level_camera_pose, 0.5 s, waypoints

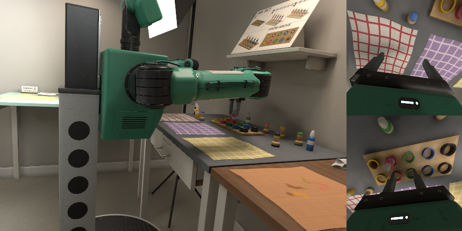R 343 157 1192, 0 100 0, 33 0 -95, 46. L 96 127 1297, 0 100 0, 42 0 -91, 110. Base. Camera 1040, 1 17 99, 100 -8 0
R586539548500600500533500405046 L524532574500600500542500409110 B500500500

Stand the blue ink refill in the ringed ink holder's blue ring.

R601539519499600500533500406049
